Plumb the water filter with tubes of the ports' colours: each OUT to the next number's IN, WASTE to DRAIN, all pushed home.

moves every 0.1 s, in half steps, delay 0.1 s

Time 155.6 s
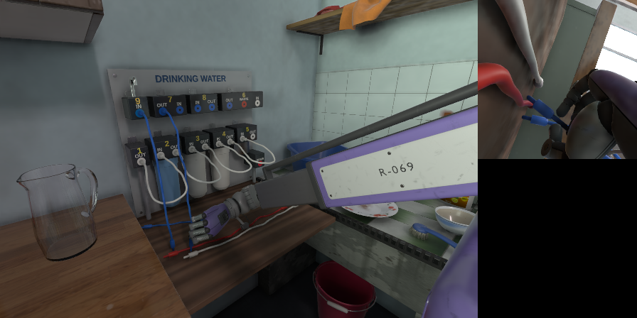C518 R455604390405532506489489401000t517536604i519558604m507537587r491531579l482532571e515575396

Ri500495499
Rt500502500
Rt501503500i501495498
Rt501504499i501499498
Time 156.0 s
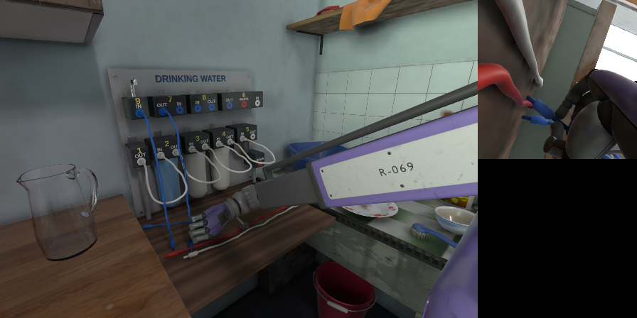C518 R455604390405532506489489401000t517537605i519556605m507537587r491531578l482532571e515575396

Rt501504497i501494496m500499499r500500499l501500500
Rt502514491i503485489m500498496r500499496l501500497
Rt504521484i505479481l502499496
Rt505523482i506478479m500498496r500499496
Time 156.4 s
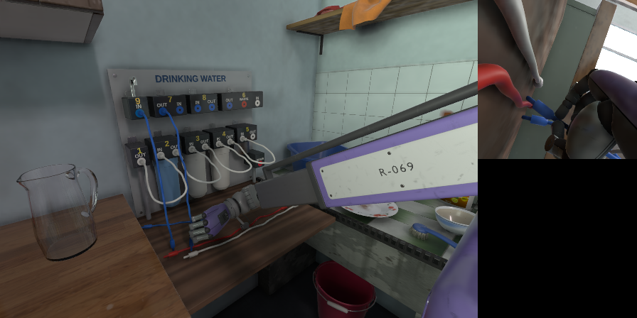C518 R455604390405532506489489401000t517539603i519555604m507535585r491531577l482532569e515575396

Rm500498496r500499496l502499496
Ri506479480m500498496r500499496l501499496
R503498499m500499496r500499496
R505490498505500503500m500499496r500499496l501500496
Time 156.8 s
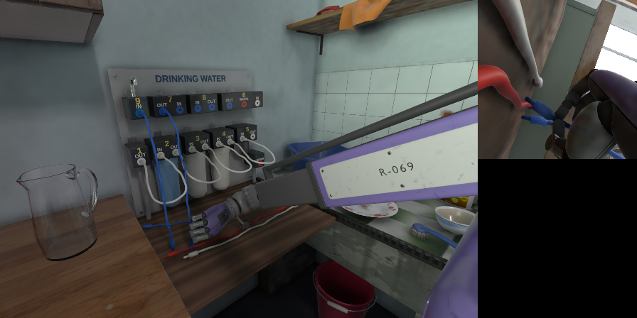C518 R455604390405532506489489401000t517540603i519555604m507533580r492530573l483530564e515575396

R509476495510502507500m500499496r500499496
R519462489517502510500m500499496r500499496l501500497
R526452483521502512500m500499496r500499496l500500497
R526450481523500513500m500499496r500499496
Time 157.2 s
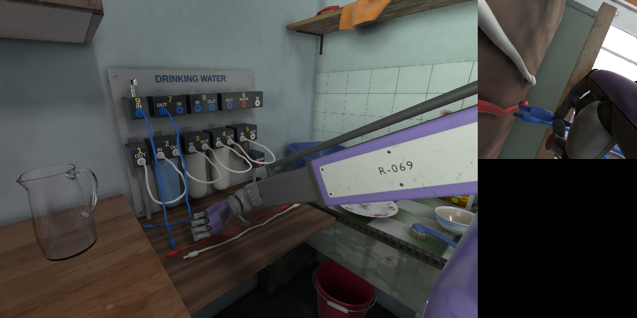C518 R457598388404526510489497401000t517540603i519555604m507532575r492529569l484530560e520569391

R524454482521500512500r500500496
R514472489m500500497l500501499
R506488496m500501498r500500497
Rm500501498r500501497
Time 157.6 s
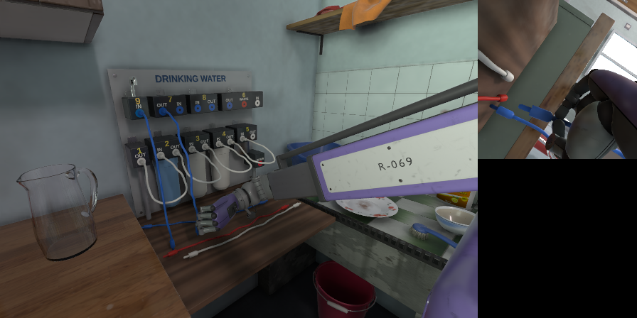C518 R461590386403519513488507401000t517540603i519555604m507532571r492528565l483531557e523564387

Rl501500500
R502500501502500501500
hold
hold
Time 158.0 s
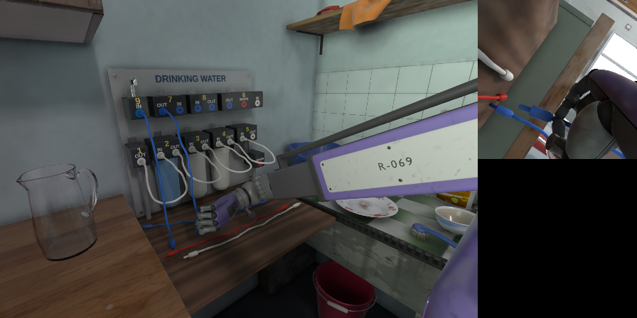C518 R461591386403519513488508401000t517540603i519555604m507532570r492529564l483531556e523564387

R510480494508498502500
R519458489518494504500
R527434486528492506500
R528420487534490507500
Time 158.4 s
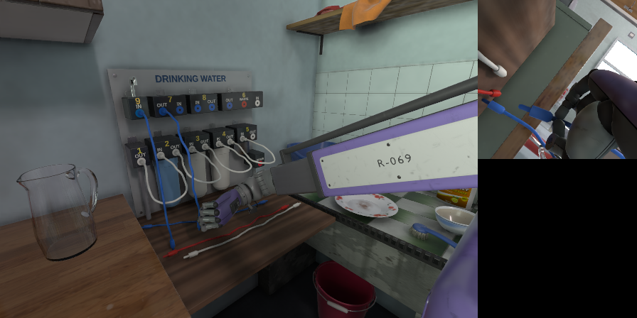C518 R464583384402515512491519402000t517540603i519555604m507532570r492529564l483531556e526556385

R530410492540488510500
R531404499542488509500
R528404511544486510500
R523408522546486511500
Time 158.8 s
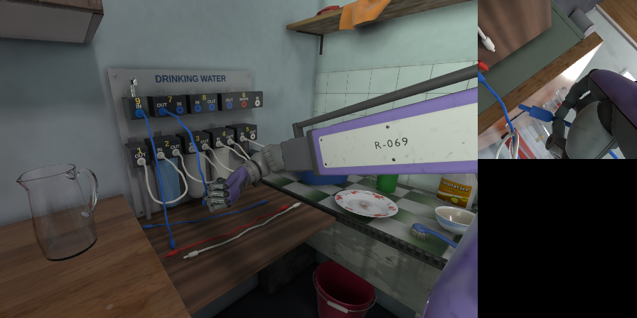C518 R470564384400506506498547412000t517540603i519555604m507532570r492529564l483531556e531537382

R518412533547484509500
R514412540545484508500
R512416550545482508500
R509420557546482506500
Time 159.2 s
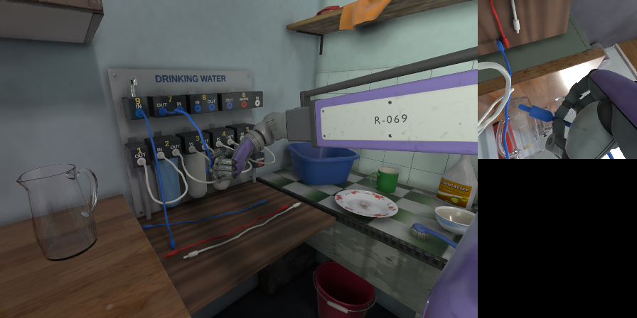C518 R473546392400501495504573432000t517540603i519555604m507532570r492529564l483531556e533519388

R504424566544482505500
R501426573544482505500
R497432581543482503500
R495436586543484503500
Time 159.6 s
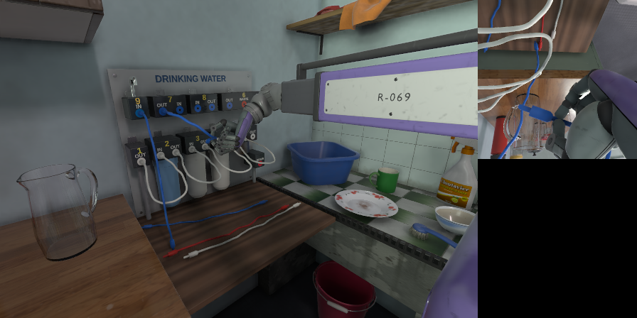C518 R473531406402502481510591459000t517540603i519555604m507532570r492529564l483531556e530503400

R490442592541484502500
R486446595538484500500
R483452592534486498500
R483462583528490498500
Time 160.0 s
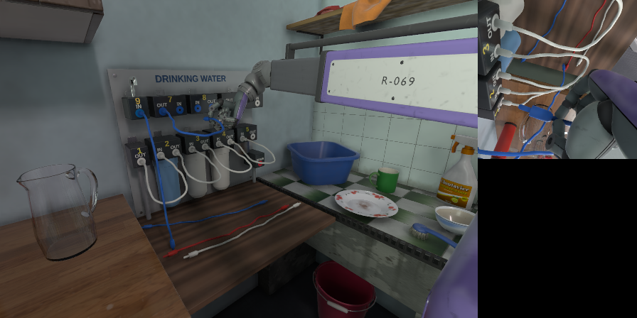C518 R470520425405509471513598487000t517540603i519555604m507532570r492529564l483531556e525490417

R483474565518494500500
R483484545
R490492522
hold
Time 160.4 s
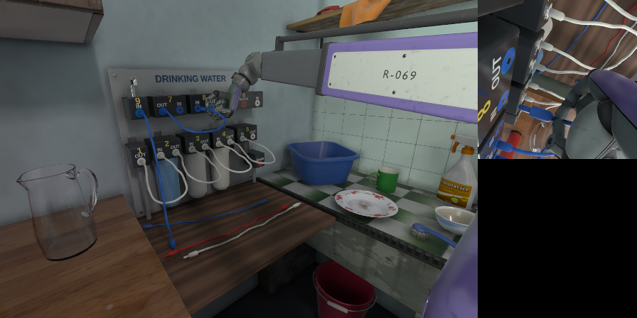C518 R467516436406512469514599495000t517540603i519555604m507532570r492529564l483531556e521485426

R503498499
hold
hold
hold
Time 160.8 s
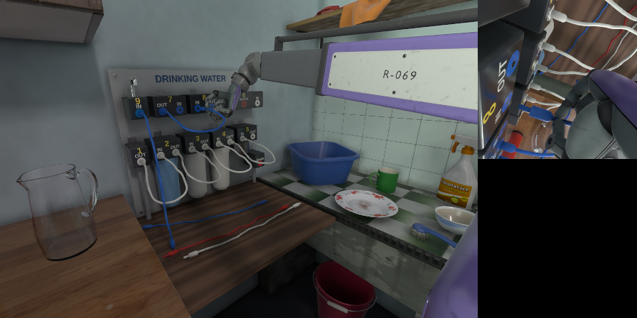C518 R467517436406512469514599495000t517540603i519555604m507532570r492529564l483531556e521485426

R501498498
R500498500
R495498506
R490498513501502498500
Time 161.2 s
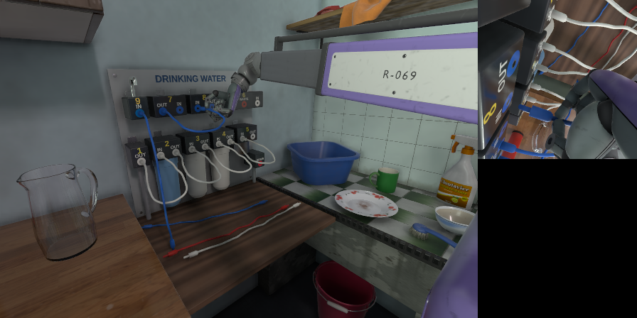C518 R466517436406512469514599495000t517540603i519555604m507532570r492529564l483531556e521486427

R487498514
R490498513
R491498514
R491498514
